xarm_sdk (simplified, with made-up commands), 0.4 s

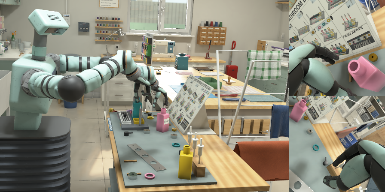R 499 -262 274, 0 0 -100, 94 34 0, 14, tips 13 21 104, 13 58 105, 5 36 62. L 657 83 156, -1 1 -100, -86 -51 1, 75, tips 13 5 105, 20 -83 106, 6 -83 106. Base. Camera 268 -1631 631, 17 96 -24, 99 -16 5
right.set_servo_cartesian([498.6, -261.9, 274.4, 179.8, -0.1, 110.1])
right.set_gripper_position(147)
right.move_thumb(13.0, 20.5, 104.4)
right.move_index(12.8, 57.8, 105.1)
right.move_middle(5.4, 36.4, 62.0)
left.set_servo_cartesian([657.0, 83.0, 156.4, 179.6, 0.8, -59.1])
left.set_gripper_position(789)
left.move_thumb(13.0, 4.6, 104.7)
left.move_index(20.1, -82.6, 105.6)
left.move_middle(5.7, -83.1, 105.6)
base.move(0.0, 0.0, 0.0)

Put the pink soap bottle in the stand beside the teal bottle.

right.set_servo_cartesian([498.6, -261.8, 274.4, 179.8, -0.1, 110.1])
right.set_gripper_position(148)
right.move_thumb(13.0, 20.6, 104.4)
right.move_index(12.8, 57.5, 105.1)
right.move_middle(5.4, 36.6, 61.4)
left.set_servo_cartesian([673.2, 61.1, 136.6, 180.2, -0.1, -54.8])
left.move_thumb(13.0, 4.4, 104.7)
left.move_index(20.1, -82.7, 105.6)
left.move_middle(5.7, -83.3, 105.6)
